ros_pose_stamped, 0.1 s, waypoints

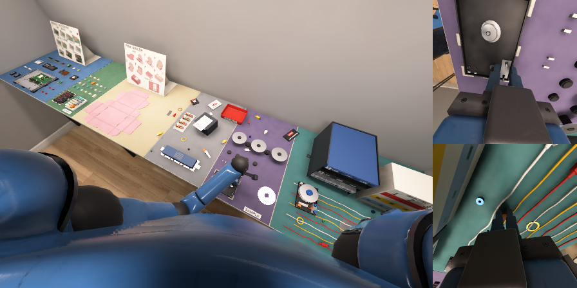R 248 -763 21, 0 0 -100, -88 -47 0, 11. L 361 -54 24, 0 1 -100, 94 -34 -1, 23. Base. Camera 98 9 821, 52 7 -85, 14 -99 0
right_pose: {position: {x: 0.2477, y: -0.7626, z: 0.0209}, orientation: {x: -0.857, y: 0.516, z: 0.000, w: 0.000}}
right_gripper: {position: 0.0109}
left_pose: {position: {x: 0.3614, y: -0.0543, z: 0.0244}, orientation: {x: -0.818, y: -0.576, z: 0.000, w: 0.003}}
left_gripper: {position: 0.0229}
base: {forward: 0.0000, left: 0.0000, turn_left: 0.000}

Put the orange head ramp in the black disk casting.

right_pose: {position: {x: 0.2477, y: -0.7623, z: 0.0270}, orientation: {x: -0.857, y: 0.516, z: 0.001, w: 0.001}}
right_gripper: {position: 0.0064}
left_pose: {position: {x: 0.3615, y: -0.0545, z: 0.0290}, orientation: {x: -0.822, y: -0.569, z: -0.001, w: 0.001}}
base: {forward: 0.0006, left: 0.0001, turn_left: 0.000}
